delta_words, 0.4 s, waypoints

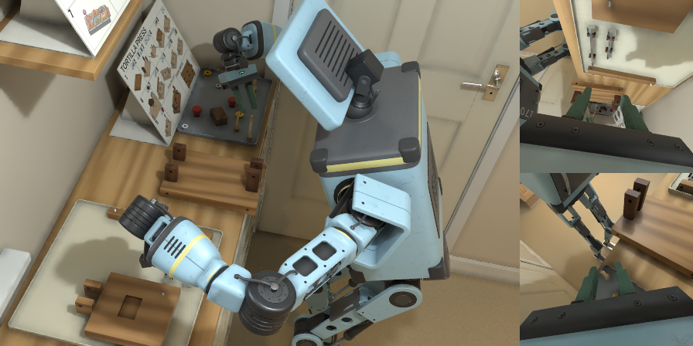R 92 1244 1522, 37 76 -54, -81 -2 -59, 30. L -106 1174 968, 16 81 56, -96 0 28, 53. Base. Camera 1380, 7 71 70, 99 -10 0

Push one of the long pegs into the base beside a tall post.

R right 3 down 6 away 5 tipright 2 L right 0 B500500500
